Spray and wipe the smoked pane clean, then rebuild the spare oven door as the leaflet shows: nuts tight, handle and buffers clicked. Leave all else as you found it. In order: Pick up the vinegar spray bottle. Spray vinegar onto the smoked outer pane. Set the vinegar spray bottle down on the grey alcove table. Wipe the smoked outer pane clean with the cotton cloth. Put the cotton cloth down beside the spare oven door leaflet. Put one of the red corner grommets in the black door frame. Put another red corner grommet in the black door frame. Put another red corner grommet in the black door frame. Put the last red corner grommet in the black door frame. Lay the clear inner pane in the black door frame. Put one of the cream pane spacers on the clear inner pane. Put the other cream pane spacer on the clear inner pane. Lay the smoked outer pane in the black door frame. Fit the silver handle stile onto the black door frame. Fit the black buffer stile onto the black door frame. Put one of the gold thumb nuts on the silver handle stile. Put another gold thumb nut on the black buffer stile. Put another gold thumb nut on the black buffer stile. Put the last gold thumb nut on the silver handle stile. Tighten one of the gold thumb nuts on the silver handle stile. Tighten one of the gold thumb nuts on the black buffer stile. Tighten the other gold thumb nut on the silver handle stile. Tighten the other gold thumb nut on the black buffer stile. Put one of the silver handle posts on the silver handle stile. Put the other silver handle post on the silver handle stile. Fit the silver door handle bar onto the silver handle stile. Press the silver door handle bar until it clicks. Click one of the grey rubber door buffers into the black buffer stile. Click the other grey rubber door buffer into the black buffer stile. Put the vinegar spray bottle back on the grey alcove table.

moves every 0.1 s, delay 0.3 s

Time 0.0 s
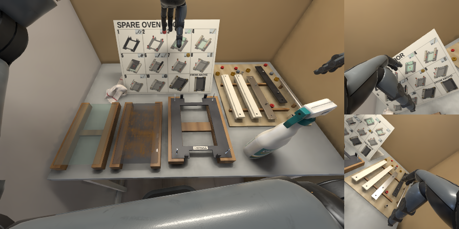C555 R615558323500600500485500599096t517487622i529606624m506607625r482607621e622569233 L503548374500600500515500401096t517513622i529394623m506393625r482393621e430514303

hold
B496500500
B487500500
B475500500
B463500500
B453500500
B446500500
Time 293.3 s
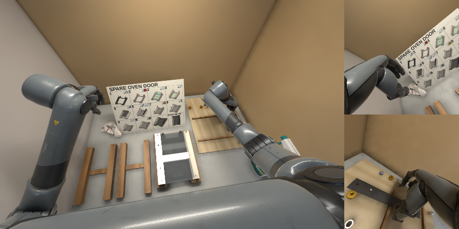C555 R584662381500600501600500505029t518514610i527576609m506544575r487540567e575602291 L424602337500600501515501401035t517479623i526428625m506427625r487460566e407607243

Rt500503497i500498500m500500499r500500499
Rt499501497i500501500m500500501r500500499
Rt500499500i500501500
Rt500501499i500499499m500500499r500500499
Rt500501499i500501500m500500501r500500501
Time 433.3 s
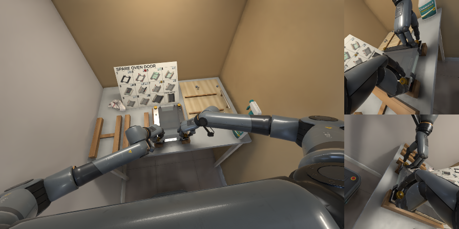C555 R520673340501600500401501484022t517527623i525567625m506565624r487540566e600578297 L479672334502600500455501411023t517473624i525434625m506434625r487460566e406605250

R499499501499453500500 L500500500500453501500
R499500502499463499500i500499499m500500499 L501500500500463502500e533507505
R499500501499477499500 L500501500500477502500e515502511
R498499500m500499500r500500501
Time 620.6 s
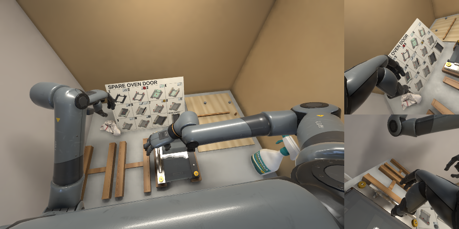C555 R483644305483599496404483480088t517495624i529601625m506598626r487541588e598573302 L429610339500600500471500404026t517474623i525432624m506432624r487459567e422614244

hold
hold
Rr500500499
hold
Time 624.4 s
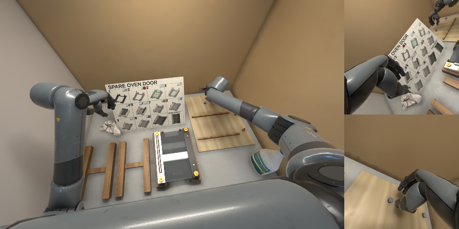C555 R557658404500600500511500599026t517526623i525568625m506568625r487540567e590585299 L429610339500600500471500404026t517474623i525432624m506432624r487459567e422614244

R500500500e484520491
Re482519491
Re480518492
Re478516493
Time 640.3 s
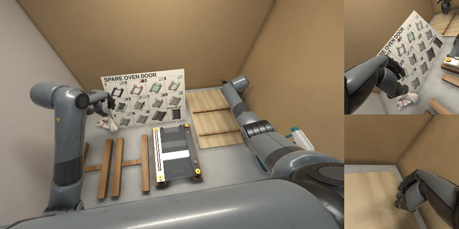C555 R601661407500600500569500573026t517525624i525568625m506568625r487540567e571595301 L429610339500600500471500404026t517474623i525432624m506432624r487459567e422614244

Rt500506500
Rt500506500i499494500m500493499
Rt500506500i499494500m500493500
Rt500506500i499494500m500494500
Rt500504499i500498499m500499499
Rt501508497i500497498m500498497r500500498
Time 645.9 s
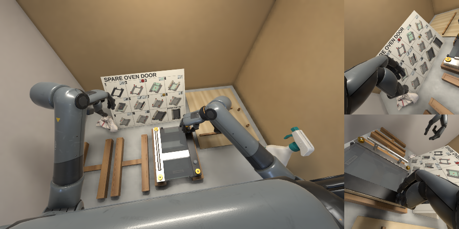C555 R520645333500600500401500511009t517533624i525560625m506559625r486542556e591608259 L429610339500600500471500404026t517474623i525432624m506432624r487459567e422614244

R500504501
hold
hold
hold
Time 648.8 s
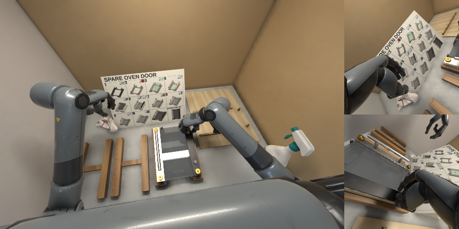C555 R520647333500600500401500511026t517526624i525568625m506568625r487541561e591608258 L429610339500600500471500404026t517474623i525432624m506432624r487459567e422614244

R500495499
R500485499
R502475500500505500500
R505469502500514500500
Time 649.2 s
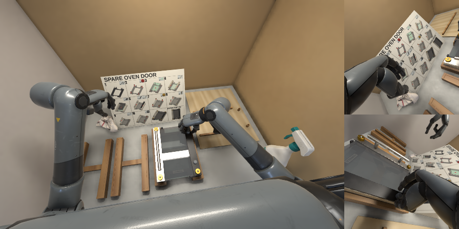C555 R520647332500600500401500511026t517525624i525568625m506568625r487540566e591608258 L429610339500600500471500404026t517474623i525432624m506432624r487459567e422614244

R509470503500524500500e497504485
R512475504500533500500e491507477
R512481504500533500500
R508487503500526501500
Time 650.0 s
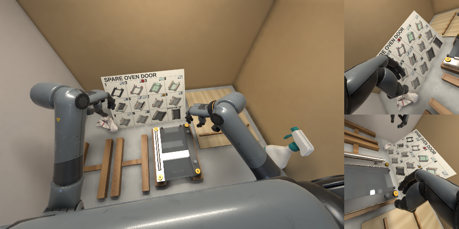C555 R526628335499600500423499564026t517525624i525568625m506568625r487540567e588610249 L429610339500600500471501404026t517474623i525432624m506432624r487459567e422614245

hold
R500498499 L500498499
R500494500e500495499 L500494500e500495500
R500488500e500488499 L500488500e501488500
R500482500e500482499 L500482500e500482500
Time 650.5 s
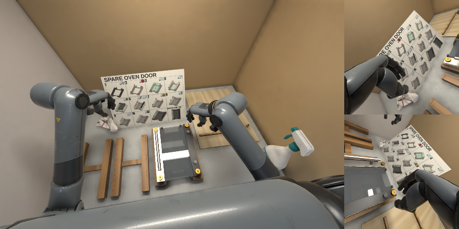C555 R526628335499600500425500566026t517525624i525568625m506568625r487540567e588610249 L429610339500600500471500404026t517474623i525432624m506432624r487459567e422614244

R500477499e500480500 L500477500e499479501
R500474500e500479501 L500474500e499478503
R500475500e501479501 L500475500e500478502
R500478500e501479500 L500478500e500479500
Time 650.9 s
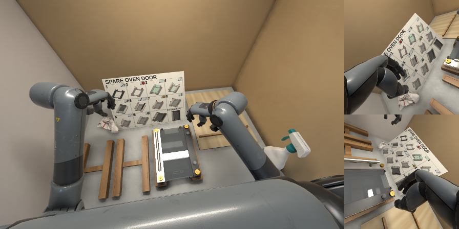C555 R526627335499600500425500566026t517525624i525568625m506568625r487540567e588609249 L429610339500600500471500404026t517474623i525432624m506432624r487459567e422613245

R500480500e500479499 L500480500e500480500
R500480500e500480499 L500480499e500480500
R500479500e500480500 L500479499e500480500
R500479500e500480500 L500479500e500480500
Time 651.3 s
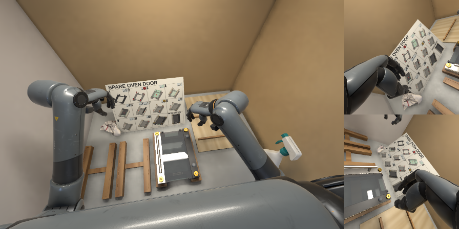C555 R526626335499600500425500566026t517525624i525568625m506568625r487540567e588609249 L429609339500600500471501404026t517474623i525432624m506432624r487459567e422613245

R500480500e500479499 L500480500e500480500
R500480500e500479499 L500480500e500480500
R500480500e500479499 L500480500e500479500
R500480500e500479499 L500480500e500479500
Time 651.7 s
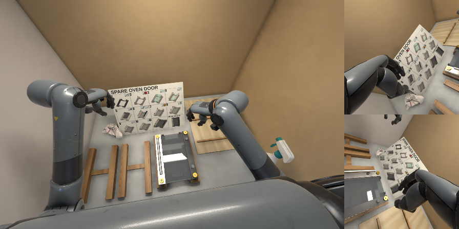C555 R526626335499600500425500566026t517525624i525568625m506568625r487540567e588609249 L429608339500600500471501404026t517474623i525432624m506432624r487459567e422613245

R500479500e500479499 L500480500e500479500
R500481500e500479498 L500481500e500480498
R500487500e500480497 L500486500e501481496
R500494500e500488497 L500493500e501489497
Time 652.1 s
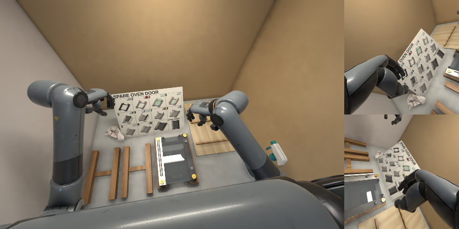C555 R526626335499600500425500566026t517525624i525568625m506568625r487540567e588609249 L429609339500600500471500404026t517474623i525432624m506432624r487459567e422613245

Re500497499
L500500500
hold
hold
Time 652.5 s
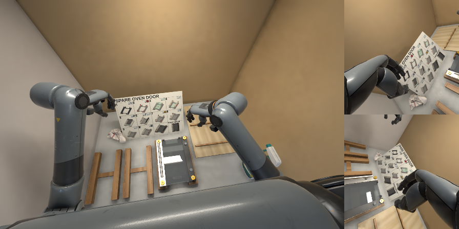C555 R526628335499600500425500566026t517525624i525568625m506568625r487540567e588611249 L429611339500600500471500404026t517474623i525432624m506432624r487459567e422614244

hold
B496500500
B486500500
B473500500
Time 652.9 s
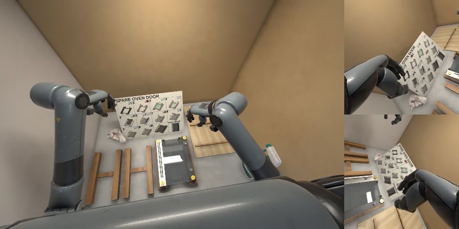C555 R526628335499600500425500566026t517525624i525568625m506568625r487540567e588610249 L429611339500600500471500404026t517474623i525432624m506432624r487459567e422614244

B461500500
B451500500
B443500500
B439500500
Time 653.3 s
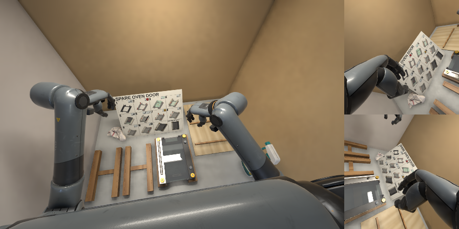C555 R527628334500600499425500566026t517525624i525568625m506568625r487540567e589610244 L429611338500600500471500404026t517474623i525432624m506432624r487459567e423614240

B439500500
B441500500
B446500500
B453500500
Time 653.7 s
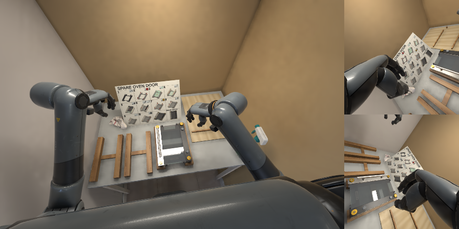C555 R526628335499600500425500566026t517525624i525568625m506568625r487540567e588610246 L429610339500600500471501404026t517474623i525432624m506432624r487459567e423614242

B464500500
B476500500
B490500500
hold
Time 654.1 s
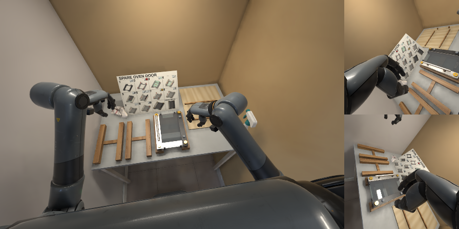C555 R526628335499600500425500566026t517525624i525568625m506568625r487540567e588611248 L429610339500600501471501404026t517474623i525432624m506432624r487459567e422614244

hold
hold
hold
hold
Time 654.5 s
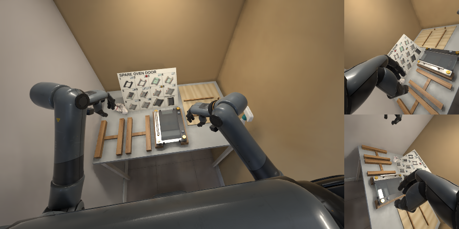C555 R526628335499600500425500566026t517525624i525568625m506568625r487540567e588610249 L429610339500600501471501404026t517474623i525432624m506432624r487459567e422614244

hold
hold
hold
hold
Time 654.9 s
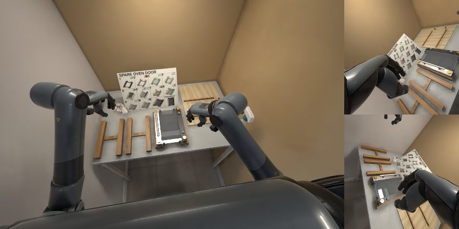C555 R526628335499600500425500566026t517525624i525568625m506568625r487540567e588610249 L429610339500600501471501404026t517474623i525432624m506432624r487459567e422614245

hold
Rt500497500i500504501m500502500r500500501
Rt500486502i501516503m500511502r500499512
Rt500473500i503527501m500525502r500508536
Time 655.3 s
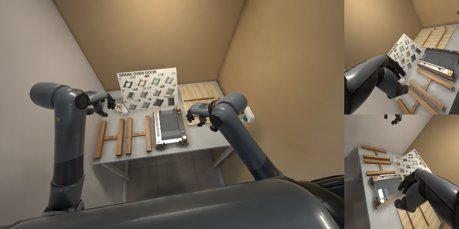C555 R526628335499600499425500566026t517525624i525568625m506568625r487540567e588610248 L429611338500600500471500404026t517474623i525432624m506432624r487459567e422614244

Rt500467498i503528499m500531501r497542552
Rt500475496i502522496r496559542
Rt500486497m500517498r496554518
Rr498527502
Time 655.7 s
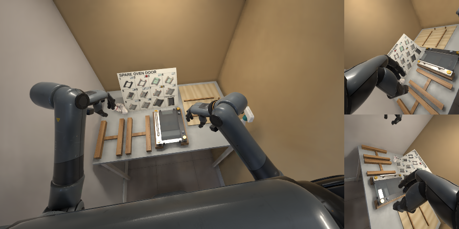C555 R526628335499600500425500566063t517507625i527589627m506585627r487541592e588610249 L429610339500600500471501404026t517474623i525432624m506432624r487459567e422614245

Rr499515498
hold
R501500501500501500500t500502501i499494501m500498499r500501499
R507500503500507500500t500508501i499489501m500492499r501492499
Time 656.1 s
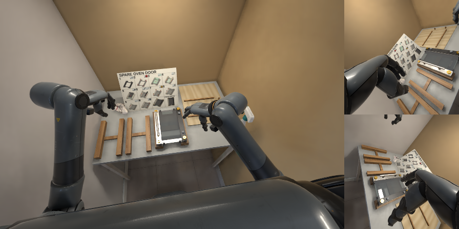C555 R526628335499600500425500566096t517488622i529606624m506607625r483600623e588610249 L429610339500600500471500404026t517474623i525432624m506432624r487459567e422614244

R515499506500516500500t500511502i499485501m500488500r501489499
R527498511500528500500t500513501i499488500m500487500r501489500
R537497516500538500500i500495500m500488500r500495500
R543497518500543500500i500497500m500495500r500495500
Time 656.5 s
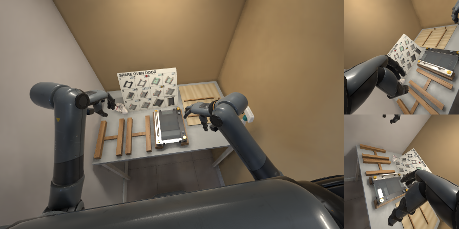C555 R529628336499600499430500572092t517491623i528597625m506602624r483600621e587611246 L429610339500600500471500404026t517474623i525432624m506432624r487459567e422614244

R545497520500546499500i500499500m500496500r500496500
R546497520500547499500t500502498r500496500
R546497520501547499500t500502500i500495500m500496500
R549499518500546499500t500501500i500499500m500499500
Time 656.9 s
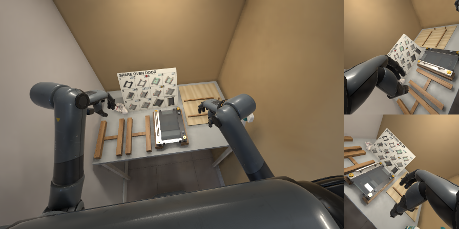C555 R545627343498600499481500598069t517503625i527588625m506590624r483591621e579614244 L429610339500600500471501404026t517474623i525432624m506432624r487459567e422614245

R553500516500544499500t500501500i500501500
R558501513500543499500m500501500
R561503511500542499500
R561504510500541499500
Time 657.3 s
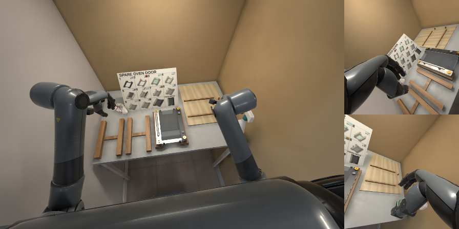C555 R566626351498600500549501587065t517505624i527586625m506587624r484588621e570617252 L429610339500600500471501404026t517474623i525432624m506432624r487459567e423614244

R559503509500539498500
R547502507500530499500
R532501505500521499500e506493520
R517500502500511499500
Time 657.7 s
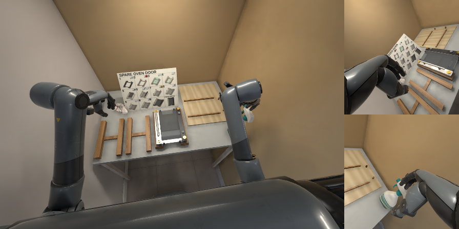C555 R592627356498600501591501542066t517505624i527588625m506588624r484588621e567615265 L429610339500600500471501404026t517474623i525432624m506432624r487459567e422614244

hold
hold
hold
R501509501
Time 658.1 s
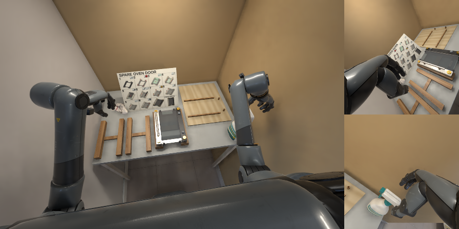C555 R604628358499600500599501516066t517506624i527588625m506588624r484588621e568614271 L429611339500600500471500404026t517474623i525432624m506432624r487459567e422614244

R502519502
R502524502
R502523502500501500500
R502520501
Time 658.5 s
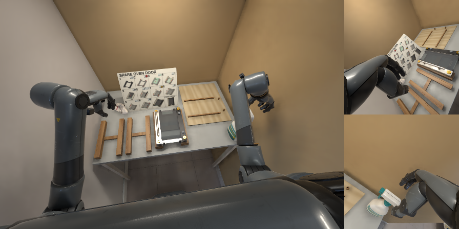C555 R604631358499600500599500517066t517506624i527588625m506588624r484588621e568614270 L429611339500600500471501404026t517474623i525432624m506432624r487459567e423614244

R501517501
R501516501
R501514502
R501508501
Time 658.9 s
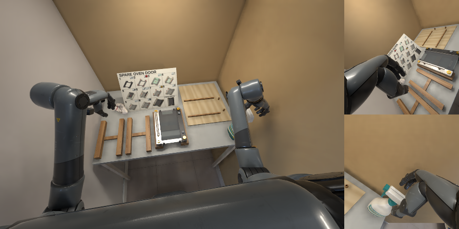C555 R605640359499600500599501516066t517506624i527588625m506588624r484588621e568615268 L429611339500600500471500404026t517474623i525432624m506432624r487459567e422614244

hold
R500500499
hold
Rt500502500i500497500m500497500r500497500
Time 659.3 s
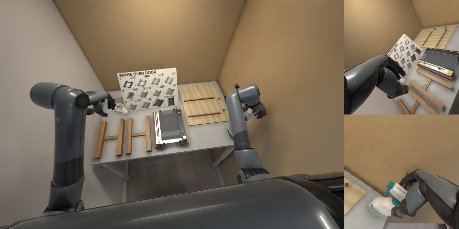C555 R605645360499600500599501516066t517506624i527588625m506588624r484588621e567615268 L429611339500600500471500404026t517474623i525432624m506432624r487459567e422614244

Rt500505500i500495500m500495500r500495500
Rm500495500
Rt500504500i500495500m500495500r500495500
Rt500504500i500495500m500495500r500495500
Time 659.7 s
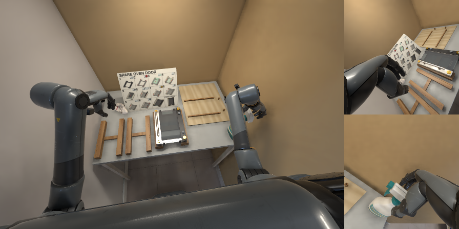C555 R605645360499600501599500516063t517506624i527586625m506586624r484587621e567615268 L429611339500600500471500404026t517474623i525432624m506432624r487459567e422614244

Rt500504500i500495500m500495500r500495500
Rt500504500i500495500m500495500r500495500
Rt500504500i500495500m500495500r500495500
Rt500504500i500495500m500495500r500495500
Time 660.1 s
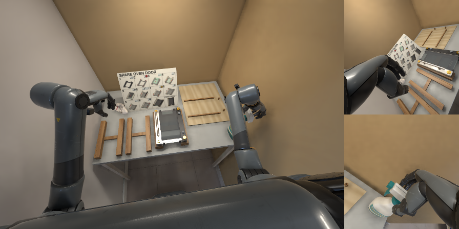C555 R605645360499600500599500516052t517512624i527580625m506580625r484581621e567615268 L429611339500600500471500404026t517474623i525432624m506432624r487459567e422614244

Rt500504500i500495500m500495500r500495500
Rt500504500i500495500m500495500r500495500
Rt500504500i500495500m500495500r500495500
Rt499505500i500495500m500495500r500495500
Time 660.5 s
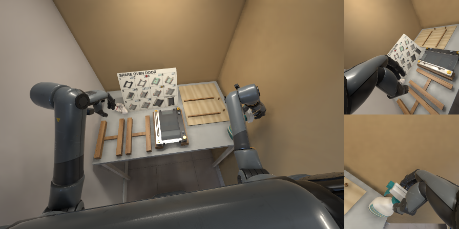C555 R605645360499600500599500516041t517516624i526574625m506574625r485575621e567615268 L429611339500600500471500404026t517474623i525432624m506432624r487459567e422614244

Rt499505500i499495500m500495500r500495500
Rt500505500i499495500m500495500r500495500
Rt500505500i499495500m500495500r500495500
Rt500505500i499494500m500495500r500495500
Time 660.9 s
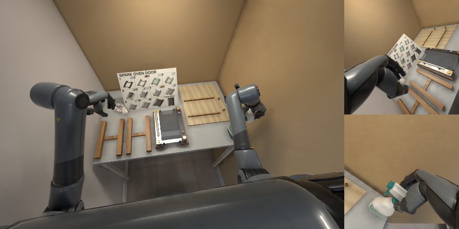C555 R605645360499600500599500516030t517521624i525568625m506568625r485569621e567615268 L429611339500600500471500404026t517474623i525432624m506432624r487459567e422614244

Rt500505500i499494500m500501500r500495500
Rt501508498i500496498m500498499r501494500
Rt502522493i499489495m500494497r500497499
Rt504535486i499482492m500490496r500494498
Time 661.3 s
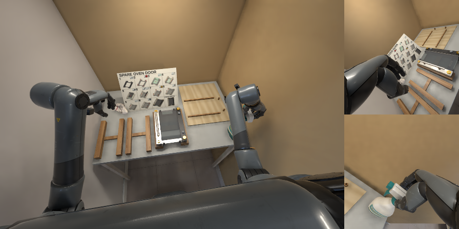C555 R605645360500600501599500516021t517525624i525563625m506563625r486563621e567615268 L429611339500600500471500404026t517474623i525432624m506432624r487459567e422614244

Rt504536484i498480492m500490496r501493497
Rt504536485i498479492m500489496r500494498
hold
hold
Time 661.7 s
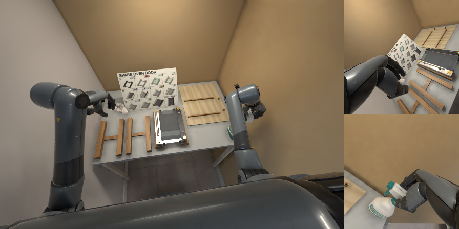C555 R605645360499600500599500516018t517528623i525562624m506562624r486561621e567615268 L429611339500600500471500404026t517474623i525432624m506432624r487459567e422614244

Ri498478491
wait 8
R499491500500498500500
R495482500500495500500
R486480499500486500500
R475483497500476500500e506504480
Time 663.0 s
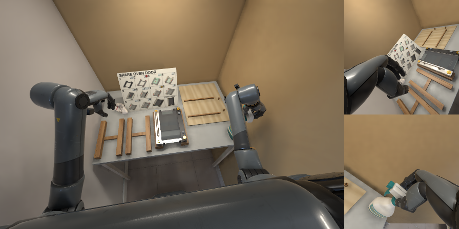C555 R605645360499600500599501516018t517528624i525562625m506562624r486561621e567615268 L429611339500600500471500404026t517474623i525432624m506432624r487459567e422614244

R467489495501470500500e508504474
R464494495500468500500e507503473
R464497496500467500500e508501475
R465497497500467500500e510499477
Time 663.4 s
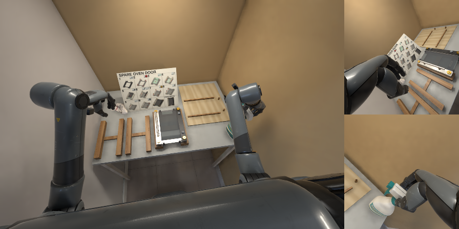C555 R597639359500600500591500542018t517528624i525562625m506562624r486561621e569616259 L429610338500600500471500404026t517474623i525432624m506432624r487459567e422614244

R465497497500467501500e512498480
R464497496500467501500e514497484
R464497495500467501500e516496487
R464496496500467501500e517494492
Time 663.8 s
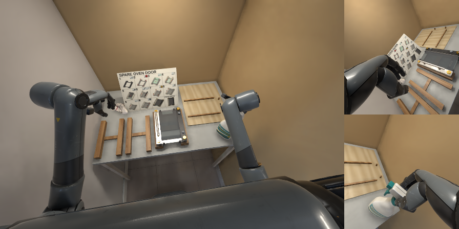C555 R582639357500600500560500580018t517528624i525562625m506562625r486561621e573616250 L429610339500600500471500404026t517474623i525432624m506432624r487459567e422614244

R464496497500467500500
R465497497500467500500
R465497497500467501500
R467497497500469501500
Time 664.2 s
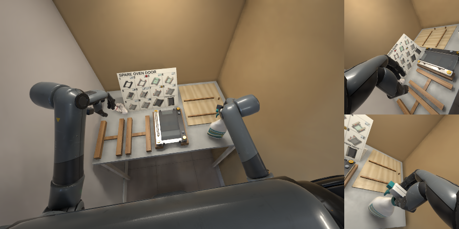C555 R566639355500600500513500599018t517528624i525562625m506562625r486561621e581614246 L429610339500600500471500404026t517474623i525432624m506432624r487459567e422614244

R474501498501476501500
R483506498501484501500
R492508499500492501500
R497507500
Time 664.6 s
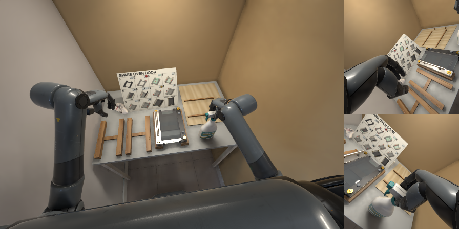C555 R552639354500600500466500594018t517528624i525562625m506562625r486561621e587611248 L429611339500600500471500404026t517474623i525432624m506432624r487459567e422614244

R499506500
R500505499
hold
R500500499
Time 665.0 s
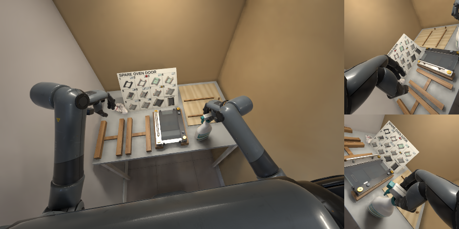C555 R548644353499600500456500590018t517528624i525562625m506562625r486561621e588610249 L429611339500600500471500404026t517474623i525432624m506432624r487459567e422614244

hold
R501500500
hold
hold
